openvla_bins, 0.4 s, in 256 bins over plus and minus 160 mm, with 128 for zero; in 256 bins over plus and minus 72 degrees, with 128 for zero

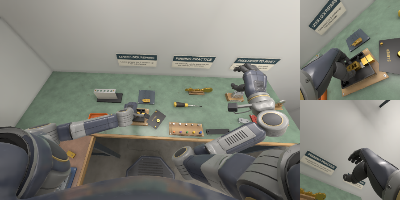R 382 -100 515, 8 -31 95, 7 -95 -31, 50, tips 15 14 124, 21 79 126, 4 79 125, -12 80 122, -28 82 109. L -97 87 761, 0 50 87, -3 87 -50, 12, tips 15 -27 124, 15 -64 125, 7 -44 66, -10 -41 59, -21 -41 54. Base. Head 3 58. Camera 739, 0 -53 -85

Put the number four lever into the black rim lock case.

128 128 128 128 128 128 134 128 128 128 128 128 128 128 128 128 128 128 128 128 128 128 128 129 130 128 128 128 0 128 128 128 128 128 128 128 128 128 128 128 128 128 128 128 128 128 128 128 128
